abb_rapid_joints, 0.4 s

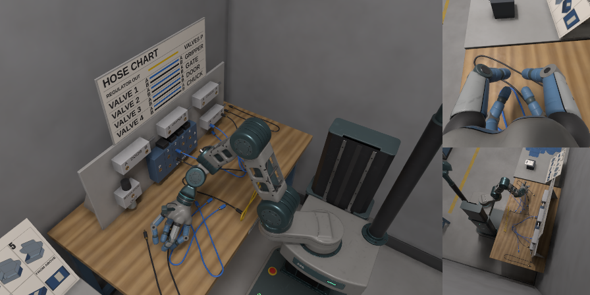R joints 62 26 20 130 -46 17 72, 378 -447 109, 69 -6 -72, -57 -65 -50, 38, tips 0 -29 158, 28 0 158, 0 29 157, -29 0 158. Torso joints 580. Base. Camera 792 41 1146, -62 -39 -69, -54 84 1
MoveAbsJ [62.5,26.1,19.5,130.1,-46.3,17.2,71.6], vmax, fine, tool0;
g_MoveTo 38.3;
Set_thumb [0.0,-28.6,157.6];
Set_index [28.4,0.0,157.5];
Set_middle [0.0,28.7,157.3];
Set_ring [-28.9,0.0,157.8];
Set_torso [579.7];
Set_base [0.0,0.0,0.0];

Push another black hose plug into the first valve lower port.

MoveAbsJ [75.3,22.2,38.9,105.5,-63.2,34.2,66.2], vmax, fine, tool0;
g_MoveTo 38.5;
Set_middle [0.0,29.4,157.5];
Set_ring [-29.0,0.0,157.8];
Set_base [0.1,0.0,0.0];
